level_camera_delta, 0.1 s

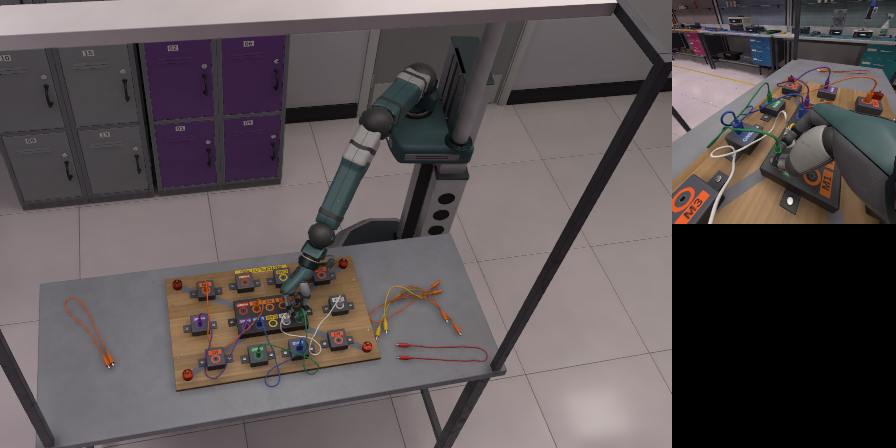R 71 1783 1126, 27 78 -57, -94 8 -33, 0, tips 16 36 124, 17 57 124, 6 45 63. Base. Camera 1846, 8 77 63, 100 -10 0

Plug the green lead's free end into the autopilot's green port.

R501510501502500499500t502522492i503480491m500500500 B500500500
